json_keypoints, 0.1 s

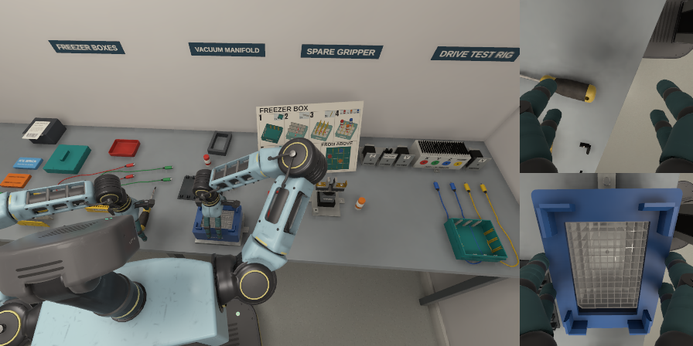R 356 -144 91, -1 0 -100, -97 26 1, 112, tips 19 -64 131, 19 66 131, -19 66 130, -19 -64 131. L 380 123 110, 0 0 -100, -100 0 0, 101, tips 19 59 131, 19 -58 131, -19 -59 131, -19 59 131. Base. Camera -80 -239 943, 57 -9 -82, -18 -98 -3
{"right": {"points": [356.5, -143.9, 210.8, 419.3, -161.2, 90.4, 292.2, -126.7, 91.1], "thumb": [18.6, -64.1, 130.9], "index": [18.6, 66.3, 130.5], "middle": [-18.6, 66.3, 130.1], "ring": [-18.6, -64.5, 130.8]}, "left": {"points": [379.9, 122.5, 229.8, 319.4, 122.3, 109.8, 440.5, 122.9, 109.8], "thumb": [18.6, 59.0, 131.2], "index": [18.6, -58.4, 131.4], "middle": [-18.6, -59.3, 131.4], "ring": [-18.6, 58.7, 131.4]}, "base": [0.0, 0.0, 0.000]}

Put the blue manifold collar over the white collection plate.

{"right": {"points": [356.1, -143.7, 198.4, 413.4, -159.5, 78.2, 298.2, -128.0, 78.5], "thumb": [18.6, -54.4, 133.6], "index": [18.6, 49.5, 135.3], "middle": [-18.6, 52.0, 134.0], "ring": [-18.6, -51.9, 134.2]}, "left": {"points": [379.6, 122.4, 229.6, 319.0, 122.3, 109.6, 440.1, 122.9, 109.6], "thumb": [18.6, 58.9, 131.2], "index": [18.6, -58.4, 131.3], "middle": [-18.6, -59.1, 131.4], "ring": [-18.6, 58.4, 131.4]}}
